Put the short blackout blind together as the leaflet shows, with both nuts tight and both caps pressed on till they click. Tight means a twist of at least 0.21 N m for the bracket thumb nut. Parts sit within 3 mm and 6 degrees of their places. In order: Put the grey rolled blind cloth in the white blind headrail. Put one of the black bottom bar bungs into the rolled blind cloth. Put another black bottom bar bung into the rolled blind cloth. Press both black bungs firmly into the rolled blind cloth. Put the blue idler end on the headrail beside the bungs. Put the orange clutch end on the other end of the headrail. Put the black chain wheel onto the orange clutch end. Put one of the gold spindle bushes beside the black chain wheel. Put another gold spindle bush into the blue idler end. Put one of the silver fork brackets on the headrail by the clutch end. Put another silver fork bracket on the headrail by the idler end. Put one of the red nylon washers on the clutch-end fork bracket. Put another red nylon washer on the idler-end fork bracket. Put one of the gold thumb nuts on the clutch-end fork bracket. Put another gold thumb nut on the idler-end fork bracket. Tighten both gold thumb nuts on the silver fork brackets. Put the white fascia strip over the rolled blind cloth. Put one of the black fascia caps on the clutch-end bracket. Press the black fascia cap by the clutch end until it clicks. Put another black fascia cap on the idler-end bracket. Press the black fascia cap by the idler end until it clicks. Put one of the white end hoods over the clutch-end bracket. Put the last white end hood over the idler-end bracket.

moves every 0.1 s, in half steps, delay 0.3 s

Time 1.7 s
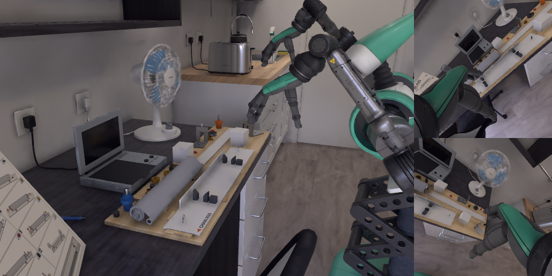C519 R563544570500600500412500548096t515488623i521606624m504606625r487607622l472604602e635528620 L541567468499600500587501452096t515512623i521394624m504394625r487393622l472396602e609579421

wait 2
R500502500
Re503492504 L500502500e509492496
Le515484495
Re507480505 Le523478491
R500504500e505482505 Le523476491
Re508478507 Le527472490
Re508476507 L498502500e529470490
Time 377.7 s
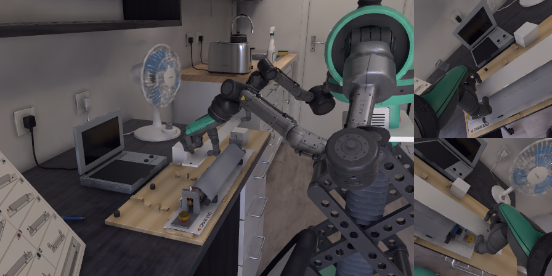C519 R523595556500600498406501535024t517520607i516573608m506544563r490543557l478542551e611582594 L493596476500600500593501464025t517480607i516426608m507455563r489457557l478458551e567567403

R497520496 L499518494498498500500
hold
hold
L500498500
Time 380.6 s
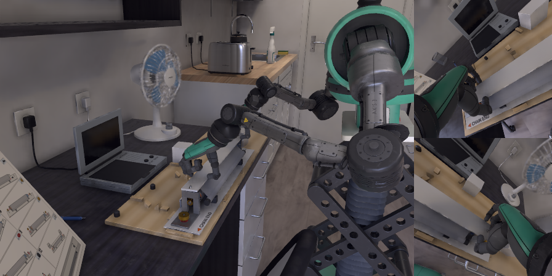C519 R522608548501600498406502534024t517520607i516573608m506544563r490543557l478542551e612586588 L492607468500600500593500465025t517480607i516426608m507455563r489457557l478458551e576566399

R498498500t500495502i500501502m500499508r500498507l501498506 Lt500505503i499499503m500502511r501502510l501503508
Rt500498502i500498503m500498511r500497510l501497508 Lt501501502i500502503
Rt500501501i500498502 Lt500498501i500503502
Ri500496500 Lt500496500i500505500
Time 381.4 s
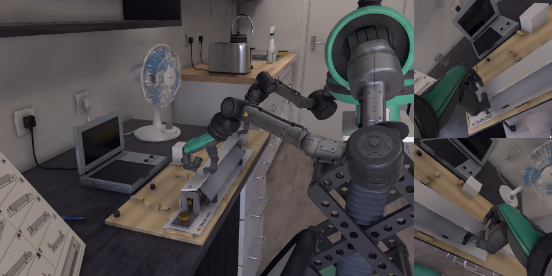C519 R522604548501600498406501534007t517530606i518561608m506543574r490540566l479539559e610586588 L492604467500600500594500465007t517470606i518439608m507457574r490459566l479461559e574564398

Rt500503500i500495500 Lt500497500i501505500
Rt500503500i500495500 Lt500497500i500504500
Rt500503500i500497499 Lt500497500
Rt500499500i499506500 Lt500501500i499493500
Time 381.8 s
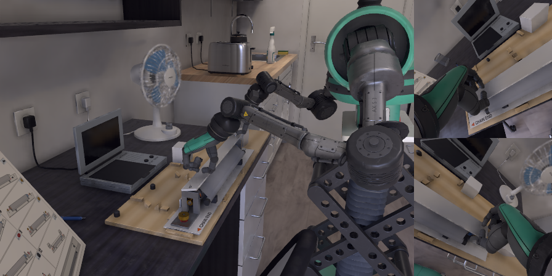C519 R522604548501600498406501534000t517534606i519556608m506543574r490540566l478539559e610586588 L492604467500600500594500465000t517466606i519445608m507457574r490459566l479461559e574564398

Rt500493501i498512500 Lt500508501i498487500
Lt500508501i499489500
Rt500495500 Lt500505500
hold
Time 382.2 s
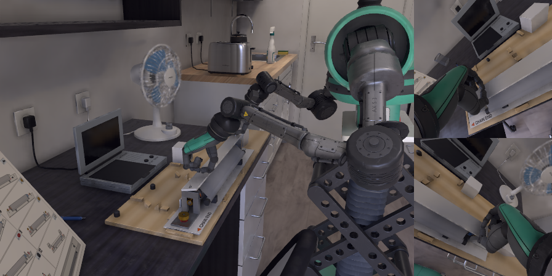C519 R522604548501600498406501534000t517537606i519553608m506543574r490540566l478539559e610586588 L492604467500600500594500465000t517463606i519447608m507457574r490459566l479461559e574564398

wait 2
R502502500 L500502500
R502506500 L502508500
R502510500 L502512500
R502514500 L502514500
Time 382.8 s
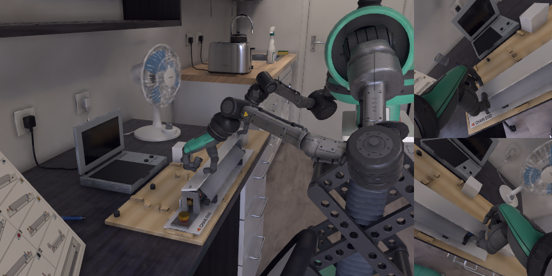C519 R522604548501600498406501534008t517530607i518564608m506543574r490540566l478539559e610586588 L492604467500600500594500465009t517470607i518436608m507457574r490459566l479461559e574564398

R502514500 L500514500
R500514500 L500516500
R500512500 L500512500
R500508500 L500508500
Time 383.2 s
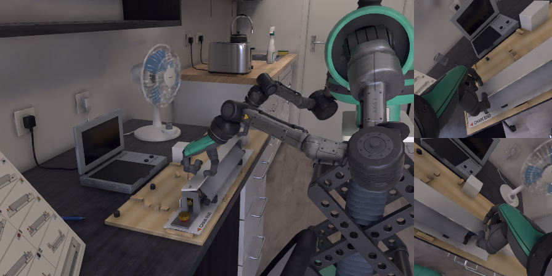C519 R522606548501600498406501534008t517530607i518564608m506543574r490540566l478539559e611586588 L492606467500600500594500465009t517470607i518436608m507457574r490459566l479461559e575565398

hold
Ri500501500
hold
Li499499501
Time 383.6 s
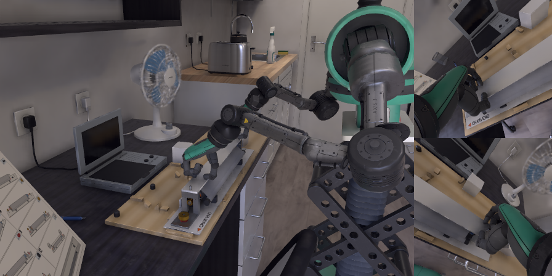C519 R522608548501600498406501534008t517530607i518564608m506543574r490540566l478539559e612586588 L492608467499600500594501465009t517470607i518437607m507457574r490459566l479461559e576565398

hold
hold
L500504500i499498501
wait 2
R500496500 L500496500
R500488500 L500488500
R498470500 L500472500
R498456500 L500458500i500501500
R500456500 L500456500
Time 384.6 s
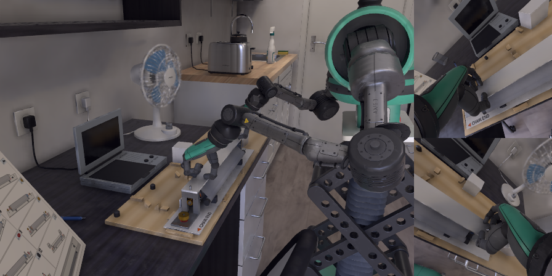C519 R522608548501600498406501534009t517530607i518564608m506543574r490540566l478539559e612586588 L492608467500600500594500465009t517470607i517435608m507457574r490459566l479461559e576565398

R500466500 L500464500
R500482500 L500480502
hold
R500498500
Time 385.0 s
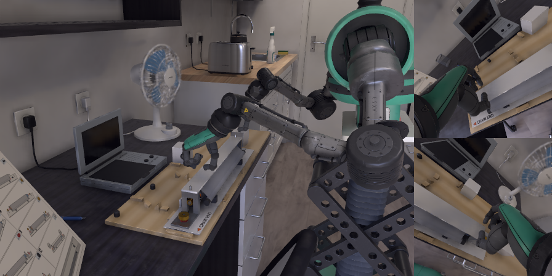C519 R522600548501600498406501534009t517530607i518565608m506543574r490540566l478539559e609585588 L492600467499600500594500465009t517470607i517435608m507457574r490459566l479461559e574564398

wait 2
Lt500503504i499496505
Lt500514514i497484515
Lt502529517i497469516
Lt499531512i499465508
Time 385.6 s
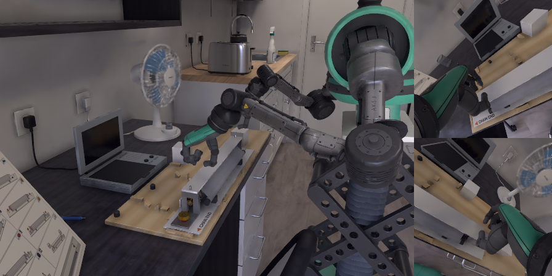C519 R522599548501600498406501534009t517530607i518565608m506543574r490540566l478539559e608585588 L492599467500600500594500465009t517470607i517436608m507457574r490459566l479461559e573563397

Lt499527503
Lt497514499
Lt498508499
hold
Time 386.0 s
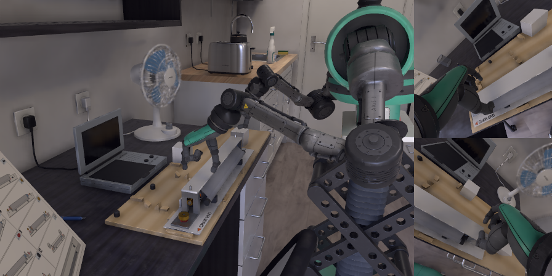C519 R522599548501600498406501534009t517530607i518565608m506543574r490540566l478539559e608585588 L492599467500600500594500465051t518496624i514404626m507457574r490459566l479461559e573563397

hold
L489494496t500492501i500502501
L476490493t500487502i500508502
L459488488t500485501i500511502
L446488485t500488500i500512501
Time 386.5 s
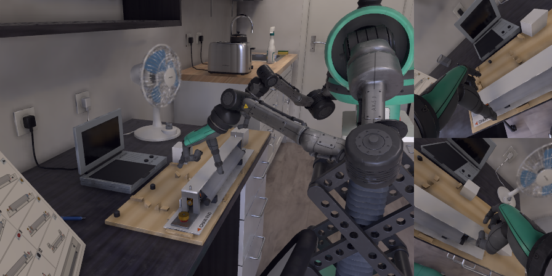C519 R522599548501600498406501534009t517530607i518565608m506543574r490540566l478539559e608585588 L492599467500600500594500465072t515512623i515395624m507457574r490459566l479461559e573563397

L439490482t500490500i500511500
L437496481t500489500i500509500
L437504483t500486500i500510500
L437508483t500488500i500510500
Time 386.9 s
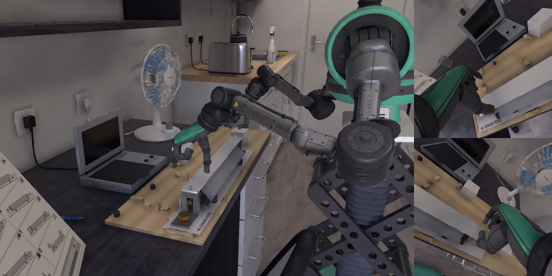C519 R522599548501600498406501534009t517530607i518565608m506543574r490540566l478539559e608585588 L485597465500600499594500465050t515496625i515406626m507457574r490459566l479461559e568562398

L439512482502500500500t500491500i500510500
L439516482t500493500i500511500
L439518484t500498500i500506500
L441522484t500497500i500507500
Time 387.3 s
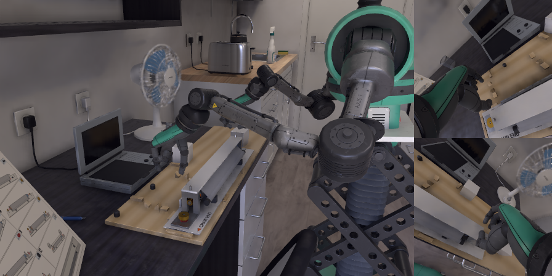C519 R522599548501600498406501534009t517530607i518565608m506543574r490540566l478539559e608585588 L471597461500600499594500465029t515482625i515419626m507457574r490459566l479461559e561562402

L443526483t500490497i501513497m500500499r500500499l500500499
L443530483t500499500i500503500m500500501l500500501
L446532485t500501500i500499500
L448532486r500501500l500500501
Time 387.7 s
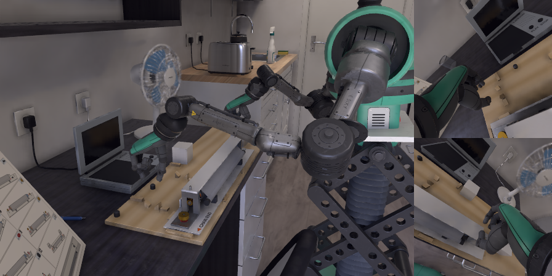C519 R522599548501600498406501534009t517530607i518565608m506543574r490540566l478539559e608585588 L459601457501600500594499465019t515476625i515429626m507457574r490459566l479461559e554563407

L454534487
L461534488
L467532489
L472528492
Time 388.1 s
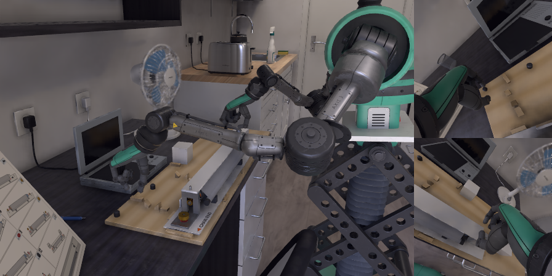C519 R522599548501600498406501534009t517530607i518565608m506543574r490540566l478539559e608585588 L447607454501600500594499465015t515474624i515432625m507457575r491459566l479461560e548564414

L478522494
L485514495
L493508497
hold
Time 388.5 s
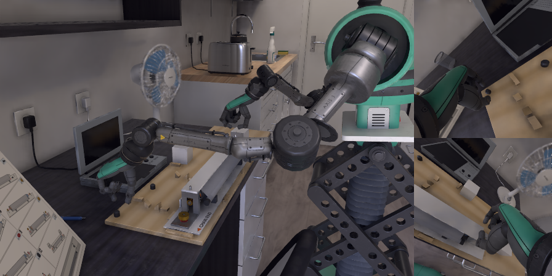C519 R522599548501600498406501534009t517530607i518565608m506543574r490540566l478539559e608585588 L440614452500600500594500465015t515474624i515432625m507457575r491460566l479461560e543565420

hold
hold
hold
L500506498
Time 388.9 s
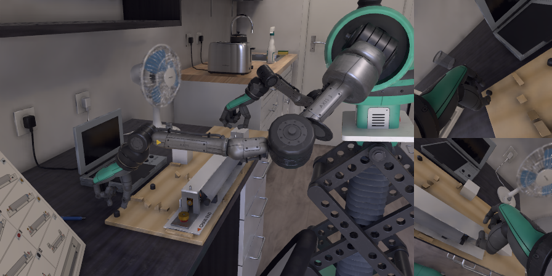C519 R522599548501600498406501534009t517530607i518565608m506543574r490540566l478539559e608585588 L438616451500600500594500465015t515474624i515432625m507457575r491460566l479461560e542565422

L499514496500498500500
L499524496
L501528496
L500522498
L500512500
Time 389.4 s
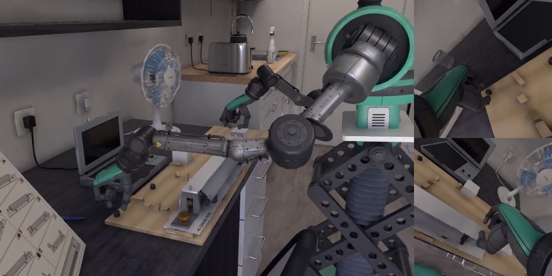C519 R522599548501600498406501534009t517530607i518565608m506543574r490540566l478539559e608585588 L437618450500600500594500466015t515474624i515432625m507457575r491460566l479461560e542565422

L500504502
hold
hold
hold
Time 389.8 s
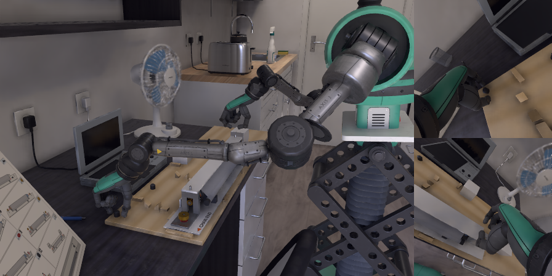C519 R522599548501600498406501534009t517530607i518565608m506543574r490540566l478539559e608585588 L437622450500600500594500466015t515474624i515432625m507457575r491460566l479461560e542566424

Lt500495500i500505500
hold
Li500505500
Lt500496500i500500499
hold
Lt500496500
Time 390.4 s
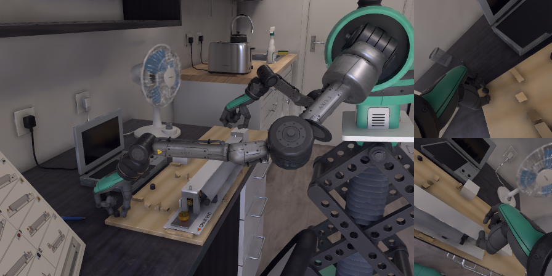C519 R522599548501600498406501534009t517530607i518565608m506543574r490540566l478539559e608585588 L437622450500600500594500466011t515471624i515434626m507457575r491460566l479461560e542566424

Lt500496500i500499500
Lt500496500i500498500
Lt500496500
Lt500496500
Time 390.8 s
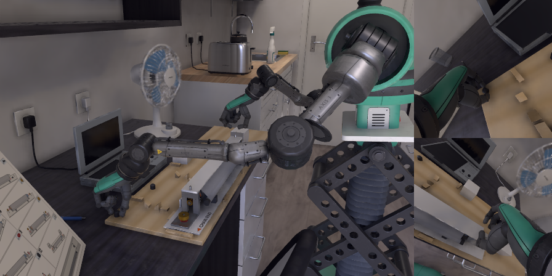C519 R522599548501600498406501534009t517530607i518565608m506543574r490540566l478539559e608585588 L437622450500600500594500466007t515467624i515435625m507457575r491460566l479461560e542566424

Lt500496500i500498500
Lt500496500
Lt500499499i500501500m500500499
Lt500495498i500507499m500500498r500499499l500500498
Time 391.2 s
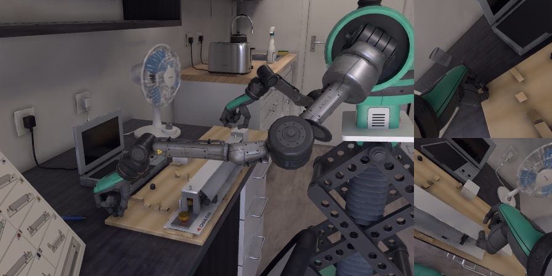C519 R522599548501600498406501534009t517530607i518565608m506543574r490540566l478539559e608585588 L438622450500600500594500466003t515462624i515433625m507457575r491460566l479461560e542566424

Lt500491496i501512498m500500497r500500497l501500497
Lt501489496m500500497
L502492500t501489496i502511497m500500497r500500497l501499497
L502480500m500500497r500500497
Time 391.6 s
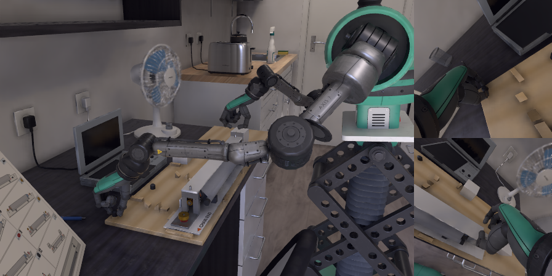C519 R522599548501600498406501534009t517530607i518565608m506543574r490540566l478539559e608585588 L437622450500600500594500466001t516460624i515432625m507457574r491460566l478461560e542566424

L513462495m500500497l500500498
L531444491t501489496m500500497r499500497l500500498
L554434486
L577436488500500500500m500500497r500499497l500499498
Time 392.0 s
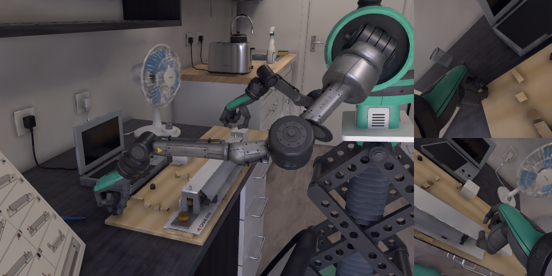C519 R522599548501600498406501534009t517530607i518565608m506543574r490540566l478539559e608585588 L438621450500600499594500466000t515460624i516434625m507457570r491460562l479460556e542566423

L594444492
L602452497500500500500m500500497r500499498l500499498
L605460502
L606468506500500498500
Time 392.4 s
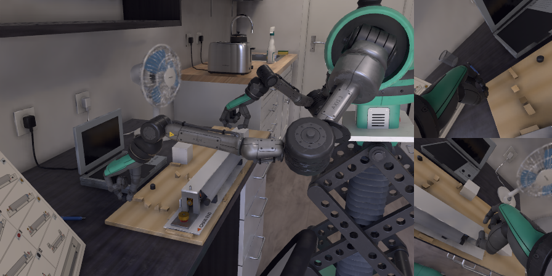C519 R522599548501600498406502534009t517530607i518565608m506543574r490540566l478539559e608585588 L448609448499600499594501466000t515459624i516434625m507457567r490460559l479460554e550564411

L602478509m500499499r500499499l500499499
L592486511
L576494511
L553498507t502489496m500499499r499498499
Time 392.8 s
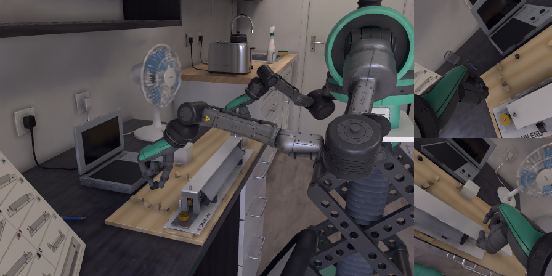C519 R522599548501600498406502534009t517530607i518565608m506543574r490540566l478539559e608585588 L469600449498600499594501466000t515459624i516434625m507457564r490459557l478459552e565558397

L528502504
L511502502
hold
hold
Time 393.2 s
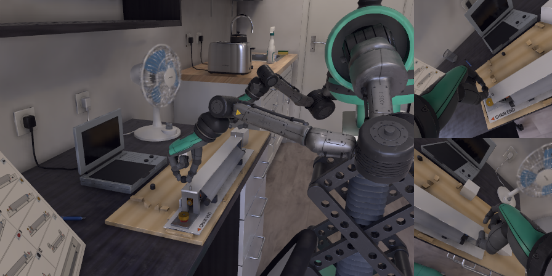C519 R522599548501600498406501534009t517530607i518565608m506543574r490540566l478539559e608585588 L485598451499600500594501466000t515459624i516434625m507455563r490458556l478458551e577559393

hold
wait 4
L504504499
L507508496
L510514498500500502500
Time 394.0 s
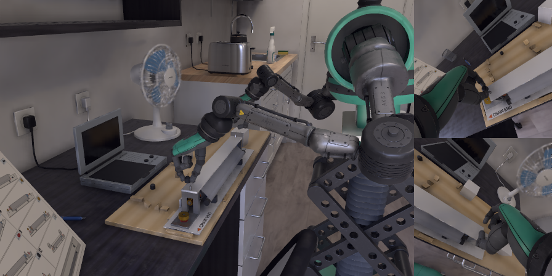C519 R522599548501600498406501534009t517530607i518565608m506543574r490540566l478539559e608585588 L486599451499600500594500466000t516459624i516434625m507455562r490457556l478458551e578559393

L510518498
L506518499502500502500
L502514500
L500508500500500500500
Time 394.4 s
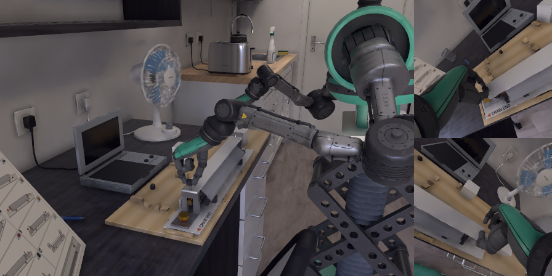C519 R522599548501600498406501534009t517530607i518565608m506543574r490540566l478539559e608585588 L488601451499600500594501466000t516459624i516434625m507455562r490457556l478458551e580560394

hold
hold
hold
Lt501490497i501511497
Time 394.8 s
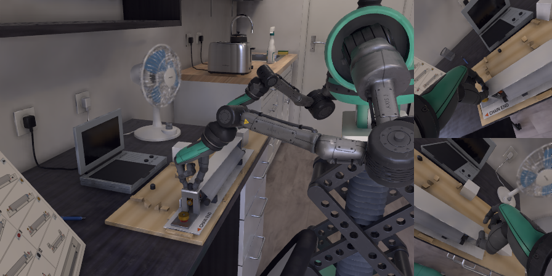C519 R522599548501600498406501534009t517530607i518565608m506543574r490540566l478539559e608585588 L488603451498600500594502466000t516459624i516434625m507455562r490457556l478458551e581561394

hold
hold
Lt500495498i500506499
Lt500500499i501500500
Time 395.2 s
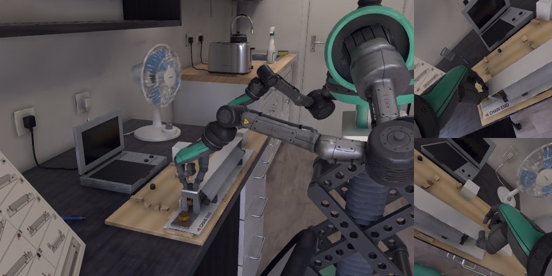C519 R522599548501600498406501534009t517530607i518565608m506543574r490540566l478539559e608585588 L488603451498600500594502466000t516459624i516434625m507455562r490457556l478458551e581561394

Lt500501500i501499500
Lt500502500i501498500
Lt500502500i500498500
Lt500503500i500498500
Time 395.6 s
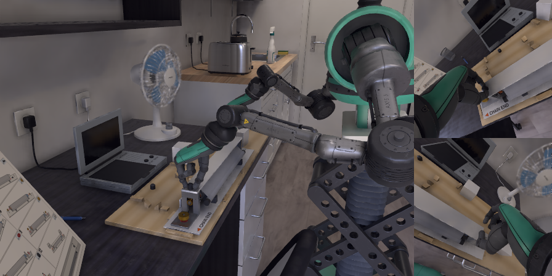C519 R522599548501600498406501534009t517530607i518565608m506543574r490540566l478539559e608585588 L488603451498600500594502466002t516460624i516433625m507455562r490457556l478458551e581561394

Lt500504500m500501502r500501501l500501501
Lt499509500i499499500m500501506r500501502l500500503
L498498500t499509500i499501500r500502506l501502505
L492498502i499502500m500500506r500501504l501501503
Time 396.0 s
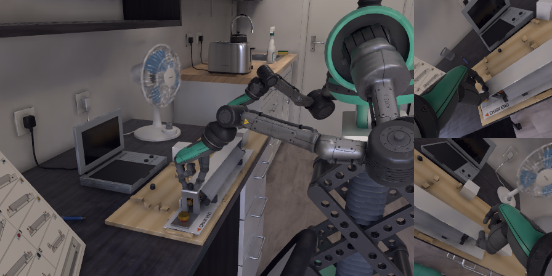C519 R522599548501600498406501534009t517530607i518565608m506543574r490540566l478539559e608585588 L488603451498600500594502466006t516463624i516430625m507455562r490457556l478458551e581561394

L491494504i500503500m499500506r500501506l501502505
L495486503m500500502r500501505
L496478503m500500502
L493470504m500500502l500500502
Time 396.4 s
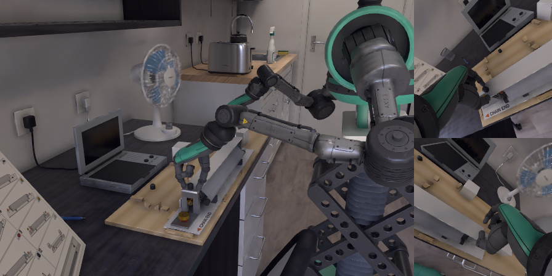C519 R522599548501600498406501534009t517530607i518565608m506543574r490540566l478539559e608585588 L487603451498600500594502466014t515472624i515431625m507456569r490459561l478460555e581561394

L481474508500500498500r500500501
L472484512499500496500
L473492510m500500501
L485496505
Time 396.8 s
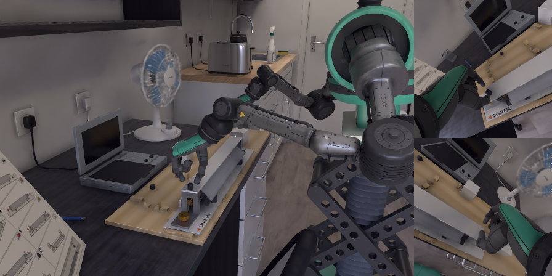C519 R522599548501600498406501534009t517530607i518565608m506543574r490540566l478539559e608585588 L486598452498600500594502466013t515473624i515433625m506456573r490460565l478461559e578560394

hold
hold
hold
hold
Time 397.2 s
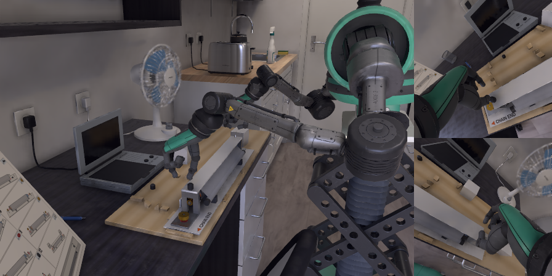C519 R522599548501600498406502534009t517530607i518565608m506543574r490540566l478539559e608585588 L481597453500600500594499466013t515473624i515433625m506457574r490460566l478461560e572557394

L498506502
L498514502
L500516500
L500516498
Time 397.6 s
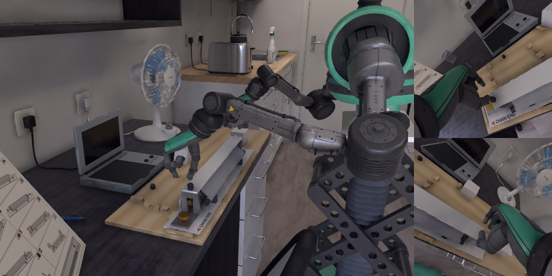C519 R522599548501600498406501534009t517530607i518565608m506543574r490540566l478539559e608585588 L481597453500600500594500466013t515473624i515433625m506457574r490460566l478461560e572558394

L498518498
L498524498498500500500t500501501
L497528496
L499536496t499501501
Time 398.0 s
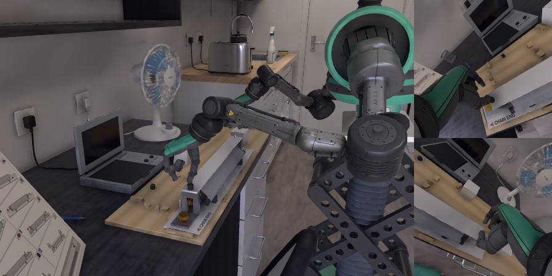C519 R522599548501600498406501534009t517530607i518565608m506543574r490540566l478539559e608585588 L481600454500600500594500466013t515473624i515433625m506457574r490460566l478461560e572558395

L499540494
L499544494t499500501
hold
hold
